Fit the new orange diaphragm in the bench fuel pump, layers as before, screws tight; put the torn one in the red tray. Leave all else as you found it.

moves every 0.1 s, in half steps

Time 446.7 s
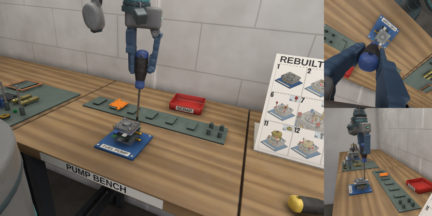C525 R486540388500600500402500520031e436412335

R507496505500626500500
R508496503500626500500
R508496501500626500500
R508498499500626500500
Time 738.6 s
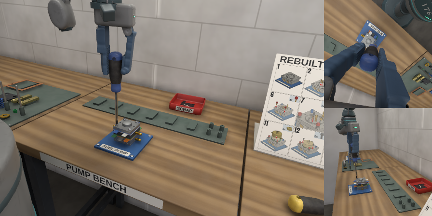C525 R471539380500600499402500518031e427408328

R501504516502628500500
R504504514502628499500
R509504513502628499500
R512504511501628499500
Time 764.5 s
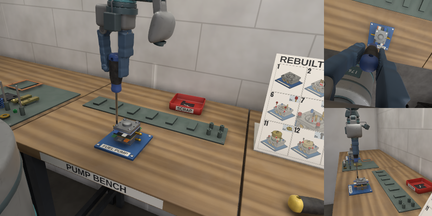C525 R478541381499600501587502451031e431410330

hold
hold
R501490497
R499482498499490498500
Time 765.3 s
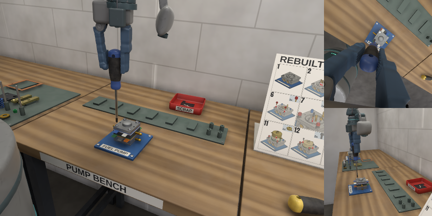C525 R478539383500600500600500503031e430409330

R484498511502376500500
R481498508502374501500
R482496504503374499500
R482496500503374500500
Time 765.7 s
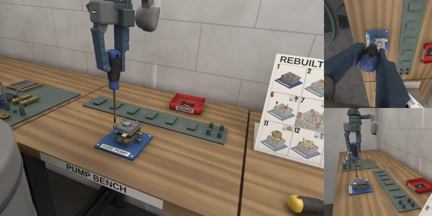C525 R475539386500600500561500580031e429409331

R482498496502374499500
R482498493500374500500
R484498489500374500500
R484496486500374500500
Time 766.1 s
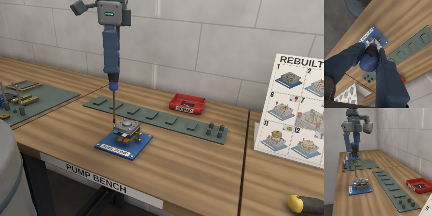C525 R471539385500600500476500597031e428409329

R490496483500374500500
R493498483500374500500
R497498482500374500500
R501498482502374499500
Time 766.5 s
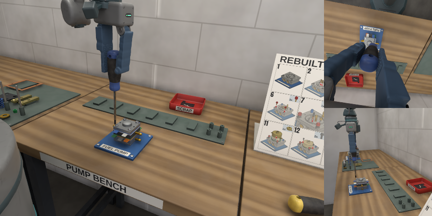C525 R470539381500600500409500542031e426408327

R505496482502374499500
R507498484500372498500
R510498486500372498500
R513498489501374498500
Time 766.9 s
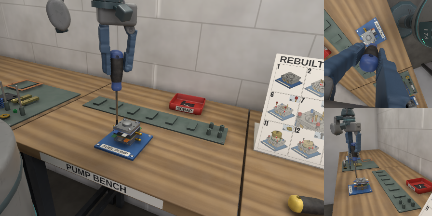C525 R472539378500600500411500454031e426408326

R515496492501374498500
R515498497500382497500
R509498498500424497500
R502498499499470498500
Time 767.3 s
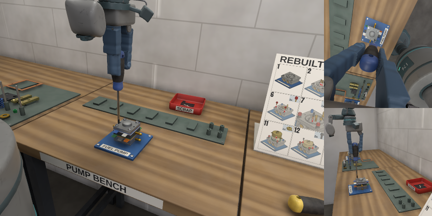C525 R475539378500600500467500405031e428408327

R497498497500494500500
R497498499
hold
hold
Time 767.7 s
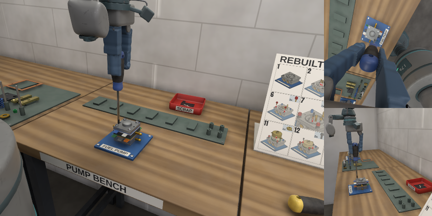C525 R475539378500600500470500405031e428408327

R497496497
R496498495
R497504497
R498510499502506499500
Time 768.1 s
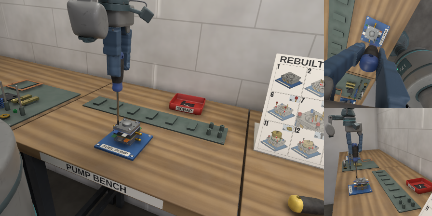C525 R475539377500600500470500405031e428408327

R492508500500544500500
R485508500500588500500
R482508503500612500500
R483508507501616502500
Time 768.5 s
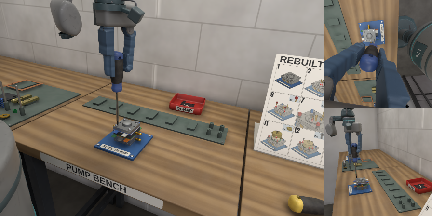C525 R473539378501600500428500431031e427408327

R486508509501618501500
R488508511502618501500
R491508514502618501500
R496508516502616502500
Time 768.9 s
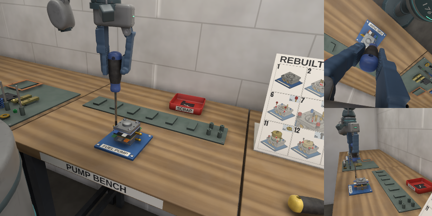C525 R470539381500600499401501517031e427408328

R499506516502616502500
R502506514502618501500
R503506514502618499500
R506506513503618500500
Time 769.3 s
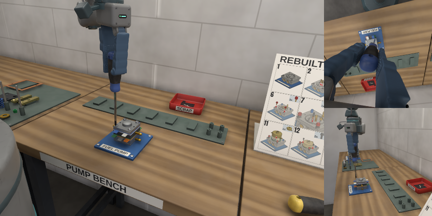C525 R471540384500600498445501584031e428409330

R510506510503616500500
R511506508504616500500
R511506505504618499500
R514506503504618498500
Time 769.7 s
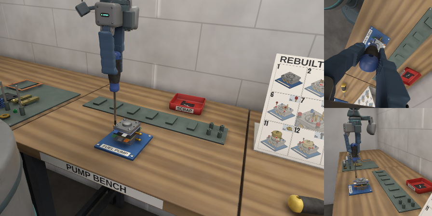C525 R474540385500600499524501597031e430410332

R514506500504618499500
R514506497504618499500
R513506494503618498500
R512506492503618497500
